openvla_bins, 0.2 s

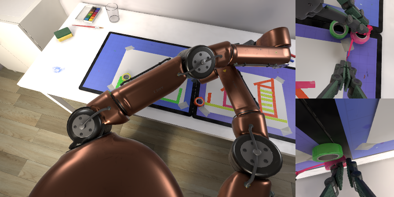R 311 -238 825, 25 -50 83, -96 -24 14, 10. L 413 -182 797, -27 14 95, 40 -88 25, 0. Camera 1414, 0 -43 -90

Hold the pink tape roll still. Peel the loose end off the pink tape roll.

128 128 128 128 128 128 0 128 128 128 128 128 128 0
